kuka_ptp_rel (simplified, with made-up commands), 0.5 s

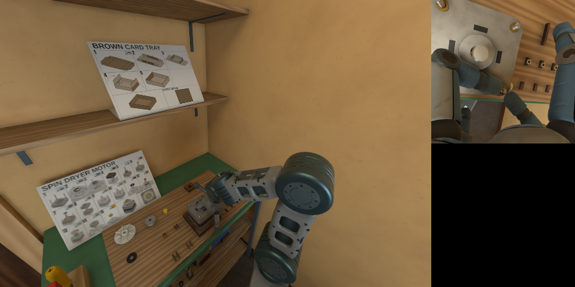R joints 50 -82 -8 142 18 26 122, 478 -43 99, 40 -8 -91, -18 -98 0, 11, tips 0 -15 128, 97 0 156, 0 15 128, -98 0 156. Torso joints 582. Base. Camera 24 129 730, 80 -33 -50, -38 -93 0

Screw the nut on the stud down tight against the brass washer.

PTP_REL {A1 20.04, A2 7.29, A3 11.46, A4 -13.01, A5 -34.42, A6 1.38, A7 -59.73}
GRIP(11.5)
SET_index({index_x 22.6, index_y 0.0, index_z -14.9})
SET_ring({ring_x -22.5, ring_y 0.0, ring_z -15.1})
